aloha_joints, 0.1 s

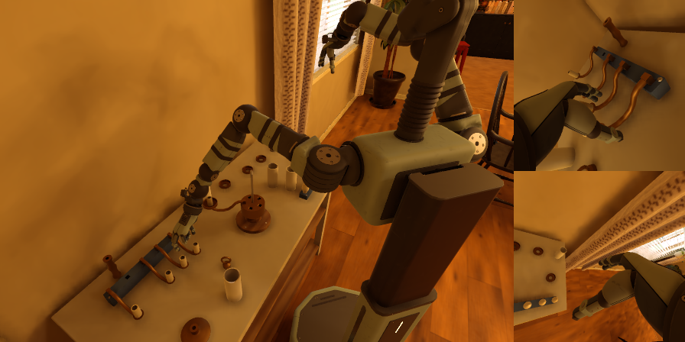R joints 148 -6 56 54 72 -37 -30, 554 -11 1332, 0 0 -100, 100 0 0, 81, tips 13 -11 103, 20 89 104, 5 90 105, -9 34 55. L joints 105 26 -43 93 2 -17 95, 247 628 865, -1 0 -100, 68 -73 -1, 70, tips 12 2 105, 20 -81 106, 5 -80 105, -8 -34 55. Torso joints 794. Base. Camera -432 515 1642, 78 -18 -60, -25 -97 -2
[1.827, 0.449, -0.747, 1.631, 0.036, -0.302, 1.659, 0.87, 0.012, 0.002, 0.105, 0.020, -0.081, 0.106, 0.005, -0.080, 0.105, -0.008, -0.034, 0.055, 2.580, -0.110, 0.984, 0.944, 1.265, -0.653, -0.523, 1.00, 0.013, -0.011, 0.103, 0.020, 0.089, 0.104, 0.005, 0.090, 0.105, -0.009, 0.034, 0.055, 0.794, 0.000, 0.000, 0.000]

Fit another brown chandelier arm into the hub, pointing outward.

[1.817, 0.457, -0.737, 1.616, 0.042, -0.317, 1.676, 0.87, 0.012, 0.002, 0.105, 0.020, -0.081, 0.105, 0.005, -0.080, 0.105, -0.008, -0.034, 0.055, 2.579, -0.110, 0.983, 0.943, 1.264, -0.654, -0.524, 1.00, 0.013, -0.010, 0.103, 0.020, 0.089, 0.104, 0.006, 0.090, 0.105, -0.009, 0.034, 0.056, 0.794, 0.000, 0.000, 0.000]
